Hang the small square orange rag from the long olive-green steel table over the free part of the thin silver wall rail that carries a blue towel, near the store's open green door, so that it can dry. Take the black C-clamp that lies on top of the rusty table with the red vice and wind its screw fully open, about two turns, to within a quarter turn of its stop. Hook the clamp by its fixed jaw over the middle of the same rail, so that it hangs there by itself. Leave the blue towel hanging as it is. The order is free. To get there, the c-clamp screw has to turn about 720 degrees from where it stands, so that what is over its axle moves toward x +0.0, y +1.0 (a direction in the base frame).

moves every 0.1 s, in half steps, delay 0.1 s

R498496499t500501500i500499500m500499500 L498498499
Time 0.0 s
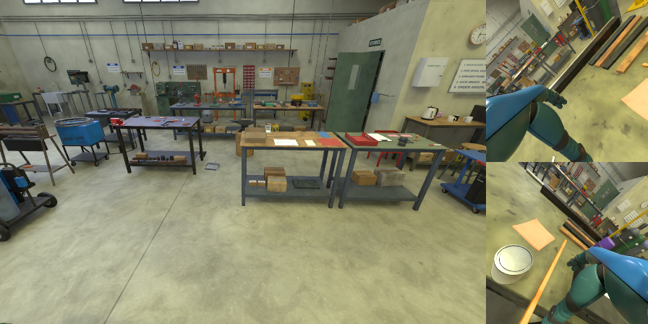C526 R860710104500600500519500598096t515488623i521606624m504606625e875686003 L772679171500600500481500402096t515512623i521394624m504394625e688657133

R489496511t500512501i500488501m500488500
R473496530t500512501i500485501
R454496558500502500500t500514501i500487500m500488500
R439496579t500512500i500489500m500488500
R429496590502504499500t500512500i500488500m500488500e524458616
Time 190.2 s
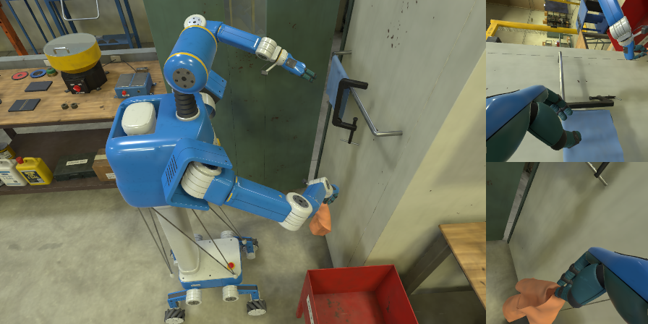C546 R590796469500600500584500554000t516532624i521546624m504544624e533705393 L563676545562570535438517576034t515477624i521429625m504428626e444634581

hold
hold
hold
hold
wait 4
R486474500501506496500
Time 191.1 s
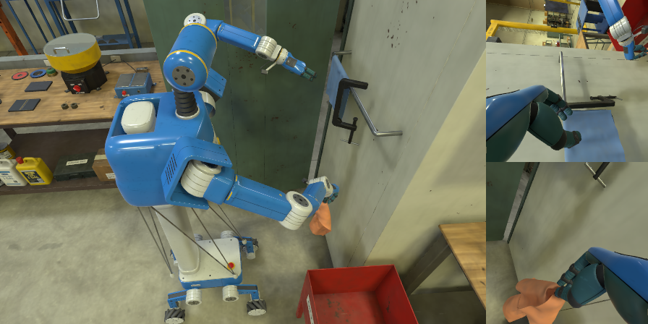C546 R590795469500600500584500554000t516532624i521546624m504544624e533705392 L563675545562570535438517576034t515477624i521429625m504428626e444634581

R472446503503514493500
R458414505504522489500
R450396506504528487500e499488456
R444386507504530485500e500486465
R445384509505532483500e503486479
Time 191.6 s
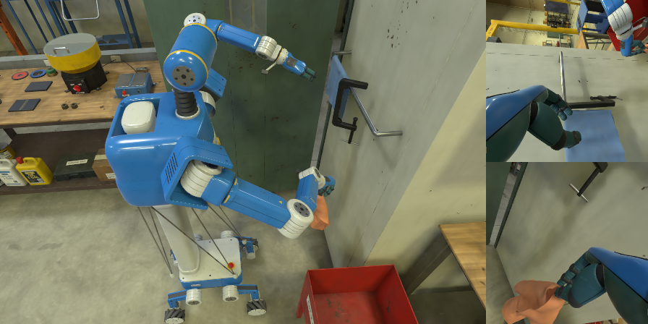C546 R583780470507600502591493542000t516532624i521546624m504544624e532704384 L563675545562570535438517576034t515477624i521429625m504428626e444634581

R447384509505530483500e507486491
R449384511504528485500
R455380510504526485500
R457380511504524485500
R461378511504520485500e519472527
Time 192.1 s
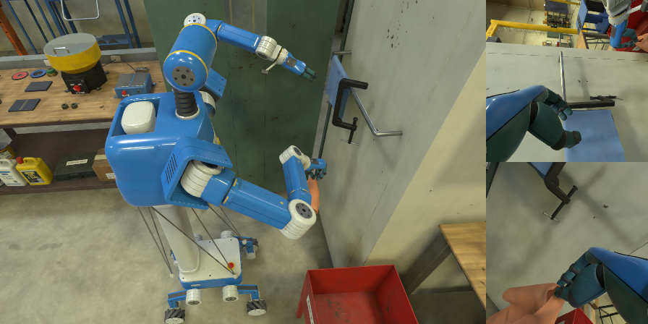C546 R571750473522597503596478517000t516533624i521546624m504543624e534700382 L563675545562570535438517576034t515477624i521429625m504428626e444634581

R465378512502518486500e522464533
R471376511502514486500e524456535
R476376512502512486500e522456537
R482376511501508484500e521454539
R484376511501506484500e520450537
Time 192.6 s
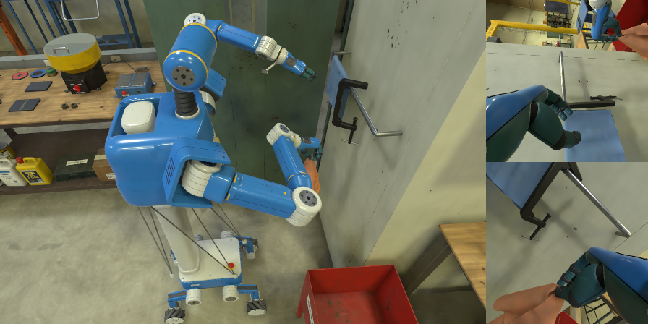C546 R565722476534594503594466506000t516533624i521546624m504543624e539691390 L563675545562570535438517576034t515477624i521429625m504428626e444634581

R488376510499504484500e520442535
R491376510500502486500e518438534
R496374511500500486500e515436530
R496376511501500484500e513436528
R493376509501500484500e511430527
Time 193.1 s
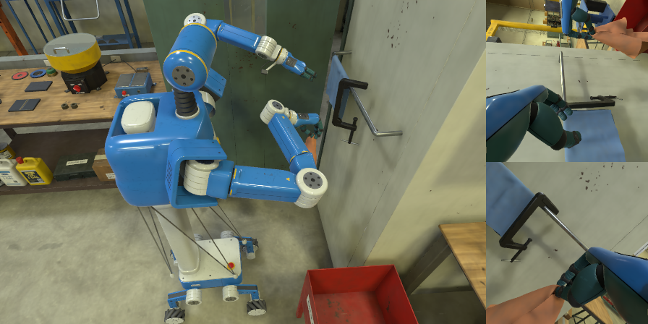C546 R564693479545589502589454505000t516533624i521546624m504542623e543677397 L563675545562570535438517576034t515477624i521429625m504428626e444634581

R493376509501500484500e510406521
R495374509501500484500e505392515
R497374509501500484500e498384512
R502374510500500486500e489376508
R506374509500500486500e478364502
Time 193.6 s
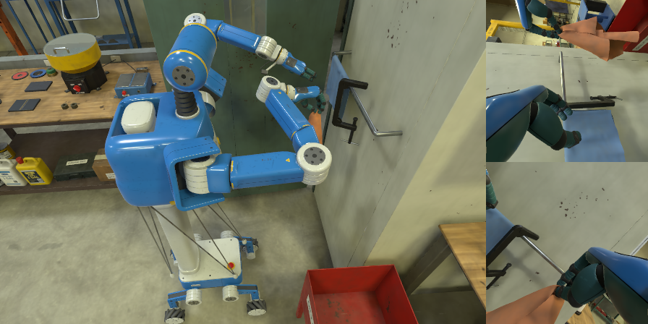C546 R564664482556583503582443504000t516533624i521546624m504542623e543652400 L563675545562570535438517576034t515477624i521429625m504428626e444634581

R510376509502500486500e467358495
R512376508501500484500e458366493
R519378507502500486500e461396494
R527380506502500486500e469432499
R536380506502500486500e476454504
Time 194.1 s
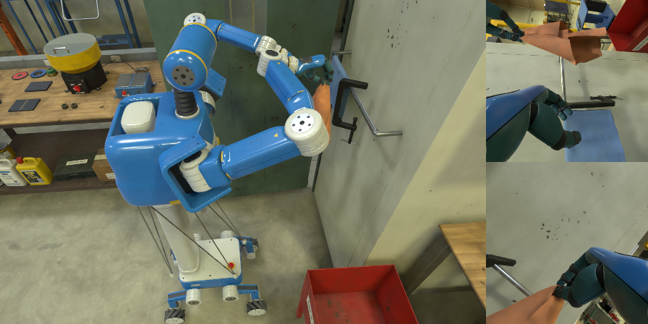C546 R569636484566575503575434504000t516533624i521546624m504542623e535625399 L562675545562570535438517576034t515477624i521429625m504428626e444634581

R539384506502500486500e479460508
R544384507502500486500e479464510
R545388505502500488500e480468513
R547392504502500488500e481472517
R545396505502500488500e488482522
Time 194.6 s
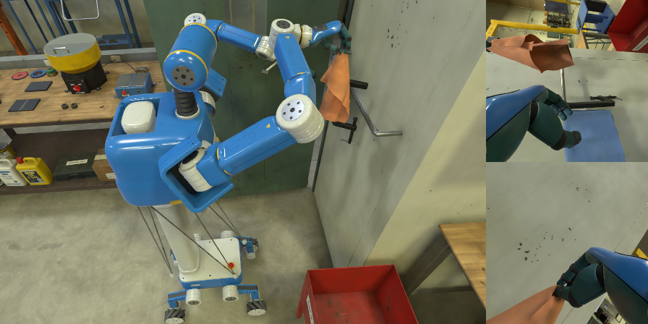C546 R579612486572569503569428503000t516533624i522546624m504542623e531618401 L563675545562570535438517576034t515477624i521429625m504428626e444634581

R539414504500498488500e492490524
R531436501500498490500
R518462499
hold
hold
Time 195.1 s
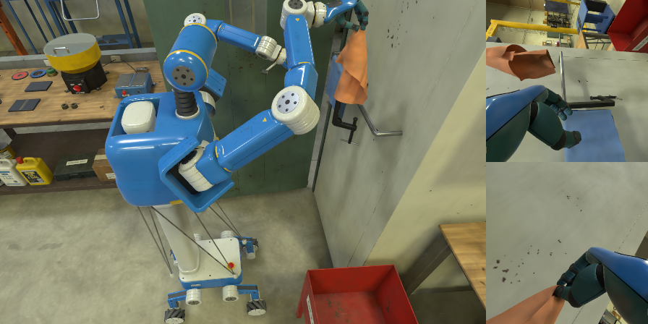C546 R587596488577564504564423503000t516533624i522546624m504542623e528615405 L563675545562570535438517576034t515477624i521429625m504428626e444634581

hold
hold
hold
hold
hold
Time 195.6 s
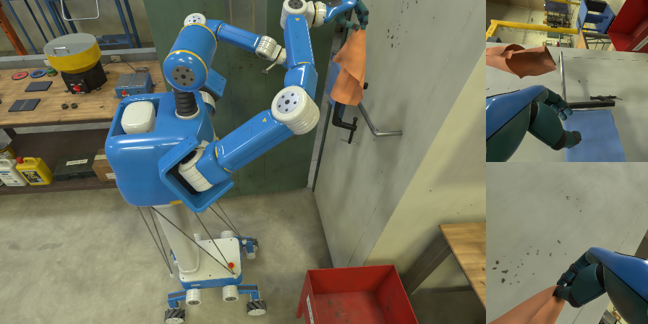C546 R587596488577564504564423503000t516533624i522546624m504542623e528615405 L563675545562570535438517576034t515477624i521429625m504428626e444634581

R495496495
R495496493
hold
hold
R497498496
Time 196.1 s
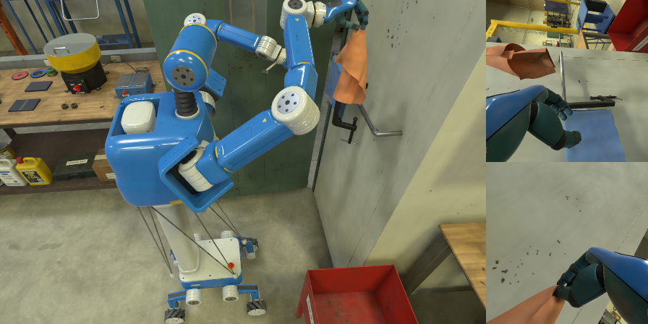C546 R587596487577564504564423503000t516533624i522546624m504542623e528614405 L563675545562570535438517576034t515477624i521429625m504428626e444634581

hold
hold
hold
hold
hold
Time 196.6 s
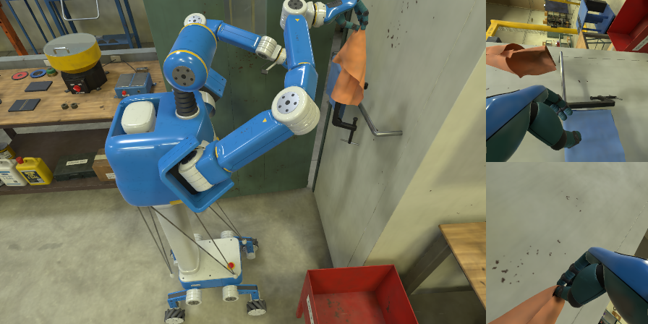C546 R587596487577564504564423503000t516533624i522546624m504542623e528615405 L563675545562570535438517576034t515477624i521429625m504428626e444634581

hold
hold
hold
hold
hold
